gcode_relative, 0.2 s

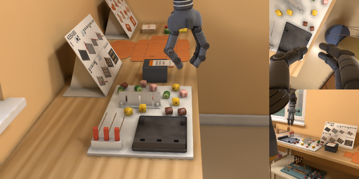R 568 325 240, -8 -5 -100, -75 -65 10, 31, tips 0 -30 177, 15 23 178, -15 23 178. Base. Camera 223 1433 651, 40 -82 -40, -90 -42 -4

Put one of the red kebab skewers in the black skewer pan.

G91 G1 X26.6 Y-5.2 Z-2.3 A-0.5 B0.1 C12.9 S21.3
M100 (thumb) 0.0 3.5 -3.0
M100 (index) 0.0 -6.8 -3.0
M100 (middle) 0.0 -6.7 -3.0
